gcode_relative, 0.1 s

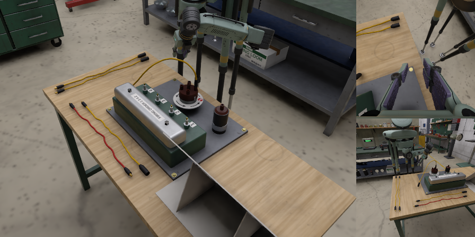R 442 49 164, -32 -39 -86, -77 64 0, 36. Base. Camera 1499 670 864, -64 -38 -67, -52 86 1

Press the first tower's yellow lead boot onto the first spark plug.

G91 G1 X9.2 Y-5.8 Z0.5 A0.6 B-0.4 C-5.8 S36.0
